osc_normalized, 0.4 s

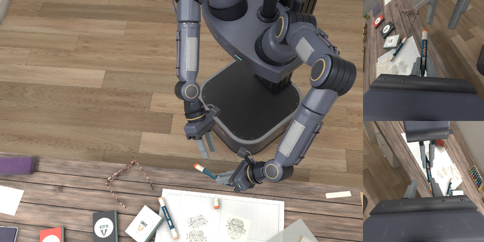R 529 308 142, 20 72 -66, 84 23 50, 36. L 549 398 103, 53 -53 -67, -85 -31 -43, 15. Camera 798 672 1342, -20 -39 -90, -79 61 -8

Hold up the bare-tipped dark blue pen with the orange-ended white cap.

[0.000, 0.000, 0.000, 0.000, 0.000, 0.000, 0.35, -0.127, 0.005, 0.021, 0.053, -0.096, -0.098, 1.00]
